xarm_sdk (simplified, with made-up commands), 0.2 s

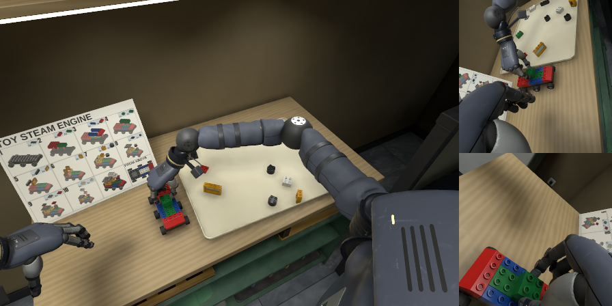R 630 -189 82, 0 0 -100, 56 83 0, 14, tips 16 26 124, 17 66 125, 7 44 63, -10 42 56, -22 42 51. L 614 131 254, 0 0 -100, 8 100 0, 96, tips 15 12 123, 21 -106 124, 4 -106 125, -13 -107 122, -28 -104 102. Base. Camera 216 192 818, 32 -63 -71, -89 -46 2
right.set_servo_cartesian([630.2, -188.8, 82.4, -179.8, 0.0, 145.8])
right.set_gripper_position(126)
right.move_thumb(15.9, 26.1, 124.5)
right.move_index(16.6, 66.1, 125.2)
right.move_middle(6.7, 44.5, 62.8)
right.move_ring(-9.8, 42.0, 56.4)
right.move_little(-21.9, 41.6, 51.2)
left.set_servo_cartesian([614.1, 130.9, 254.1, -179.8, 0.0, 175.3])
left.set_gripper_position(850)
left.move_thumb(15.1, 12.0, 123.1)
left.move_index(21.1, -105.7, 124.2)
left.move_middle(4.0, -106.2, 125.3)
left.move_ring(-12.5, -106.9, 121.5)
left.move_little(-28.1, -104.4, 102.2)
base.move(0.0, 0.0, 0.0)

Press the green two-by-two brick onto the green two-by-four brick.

right.set_servo_cartesian([631.5, -189.6, 78.7, -179.9, 1.1, 144.6])
right.set_gripper_position(4)
right.move_thumb(19.2, 56.9, 113.5)
right.move_index(20.0, 37.4, 113.5)
right.move_middle(6.7, 44.5, 62.7)
right.move_ring(-10.0, 41.5, 56.7)
right.move_little(-21.3, 40.8, 51.9)
left.set_servo_cartesian([614.0, 131.2, 254.1, -179.8, 0.0, 175.3])
